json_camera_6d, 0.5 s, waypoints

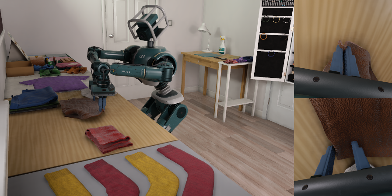R -312 6 1702, -6 96 29, -97 1 -23, 35. L -231 56 1369, -10 96 25, -92 1 -40, 4. Base. Camera 1337, 1 -95 -30
{"right": {"position": [-0.312, 0.006, 1.702], "rotation": [0.224, 0.291, -0.930, -0.973, 0.009, -0.232], "gripper": 0.035}, "left": {"position": [-0.231, 0.056, 1.369], "rotation": [0.384, 0.267, -0.884, -0.918, 0.012, -0.396], "gripper": 0.004}, "base": [0.000, 0.000, 0.000]}

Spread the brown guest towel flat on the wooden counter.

{"right": {"position": [-0.316, 0.010, 1.702], "rotation": [0.224, 0.295, -0.929, -0.973, 0.005, -0.233], "gripper": 0.023}, "left": {"position": [-0.231, 0.056, 1.369], "rotation": [0.387, 0.267, -0.883, -0.917, 0.013, -0.398], "gripper": 0.000}, "base": [0.000, 0.000, 0.000]}
